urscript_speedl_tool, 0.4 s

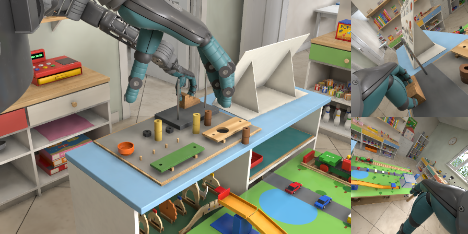R 3 197 470, 0 100 0, 100 0 7, 96, tips 15 -12 123, 21 106 124, 4 106 125, -13 107 122. L 43 609 1422, 2 100 2, -72 2 -69, 39, tips 15 -19 124, 24 -73 125, 6 -73 125, -11 -43 56. Base. Camera 682, 0 44 90, 100 -1 0

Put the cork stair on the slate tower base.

speedl(in_tool([0.000, 0.000, 0.000, 0.00, 0.00, 0.00]), a=5) # right
rq_move(0) # right
set_thumb([0.000, 0.000, 0.000]) # right
set_index([0.000, 0.000, 0.000]) # right
set_middle([0.000, 0.000, 0.000]) # right
set_ring([0.000, 0.000, 0.000]) # right
speedl(in_tool([0.000, 0.000, 0.000, 0.00, 0.00, 0.00]), a=5) # left
rq_move(134) # left
set_thumb([-0.008, 0.100, 0.028]) # left
set_index([0.006, -0.057, 0.011]) # left
set_middle([0.002, -0.055, 0.015]) # left
set_ring([0.000, 0.000, 0.000]) # left
set_base([0.000, 0.000, 0.000])
